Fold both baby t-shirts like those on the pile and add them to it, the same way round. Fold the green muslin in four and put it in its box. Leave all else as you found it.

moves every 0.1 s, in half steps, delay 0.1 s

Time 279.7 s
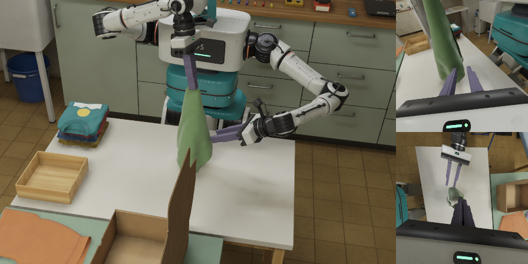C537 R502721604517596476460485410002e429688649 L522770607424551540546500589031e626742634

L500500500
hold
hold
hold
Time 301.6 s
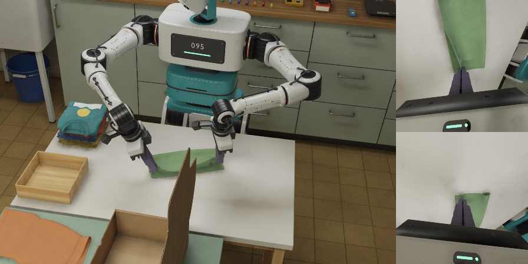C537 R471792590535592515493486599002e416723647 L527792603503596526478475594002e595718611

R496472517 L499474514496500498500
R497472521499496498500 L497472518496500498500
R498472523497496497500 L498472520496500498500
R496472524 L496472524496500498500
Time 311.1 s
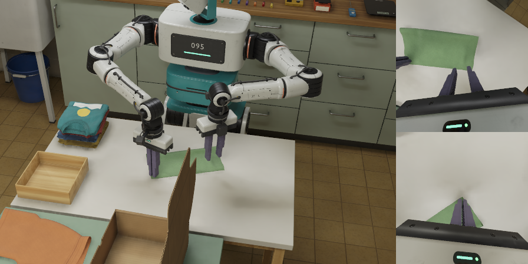C537 R470797587501600500415501552003e422719644 L521785598498600508589498546032e595716611

hold
R500502500
R500506500
hold
R500506500
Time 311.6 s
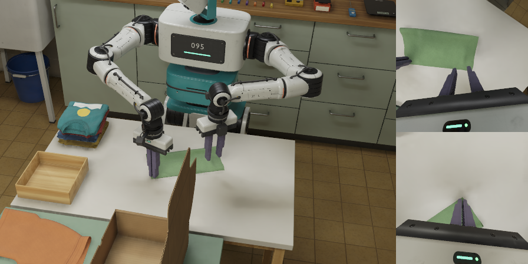C537 R470798587501600500415501552003e422719644 L521785598498600508589498546032e595716611

R500506500
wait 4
R500502500
hold
hold
R500496500
R498490501
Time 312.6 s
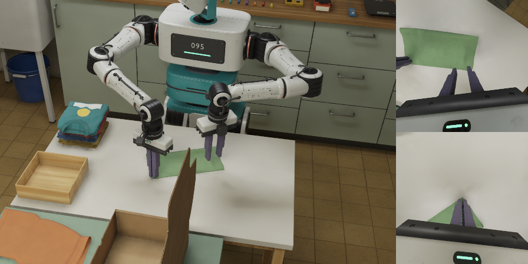C537 R470798587501600500415501552003e422719644 L521785598498600508589498546032e595716611

R500482500500498500500
R500476500500494500506
R503474503497488500500
R504474507496482498510
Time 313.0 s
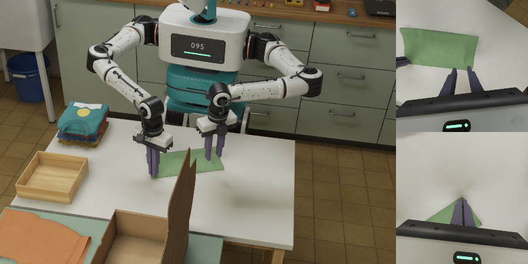C537 R470795587500600500414500550003e422718644 L521785598498600508589498546032e595716611

R505476509496480498500
R506478511496482498500
R506484511496486498500
R505488509499490498500
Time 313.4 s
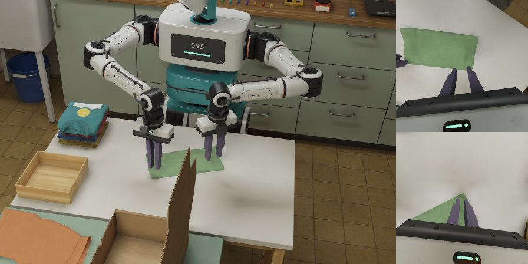C537 R471789589502600496408503538013e419715646 L521785598498600508589498546032e595716611

R504494505500494500500
R501498502
hold
hold
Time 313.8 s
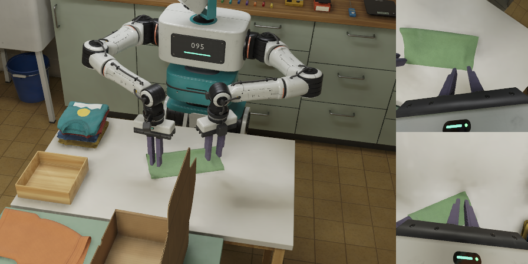C537 R472788590502600496406504533013e418714646 L521785598498600508589498546032e595716611

R502498509500496500503 L497500500500502500500
R504496517497490500505 L493500498500506500500
R506496526496486501500 L489500499500508500500
R509496534496482501503 L483500498500508500500
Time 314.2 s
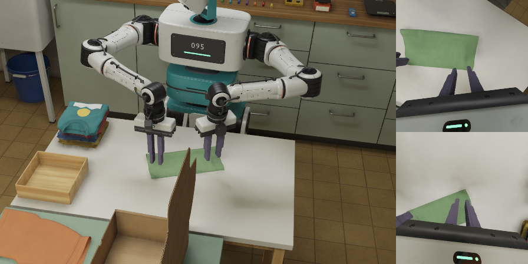C537 R473787593502600494404504528018e416714647 L520785598498600508590498544032e595716611

R513496538496478501500e485488510 L482500497500510500500
R513496538496476501500e489484509 L482500497500510500500
R516498539497476503500e492490506 L479500497498512501500
R518498537496478501505 L476500496498512501500
